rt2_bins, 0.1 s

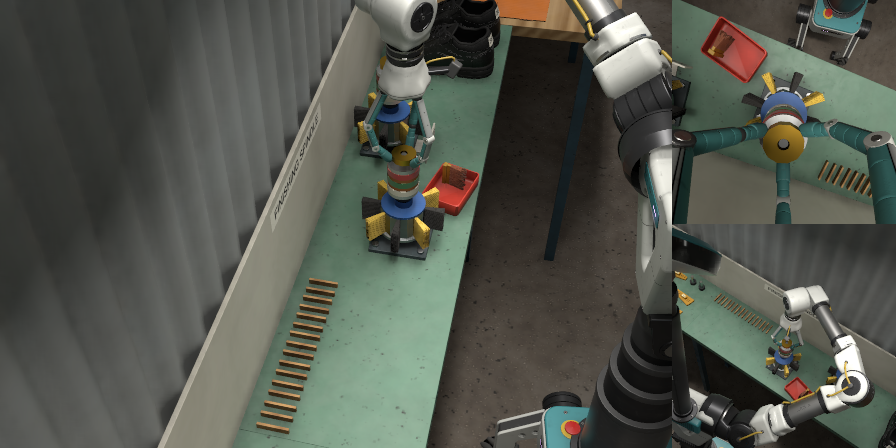R 468 -178 208, -1 0 -100, 30 95 0, 38, tips 0 -26 199, 21 12 199, -22 12 199. Camera 435 956 1195, 10 -69 -71, -99 -10 -4

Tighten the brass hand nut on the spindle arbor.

0 128 128 128 128 128 156 198 128 127 128 128 128 128 127 128 128
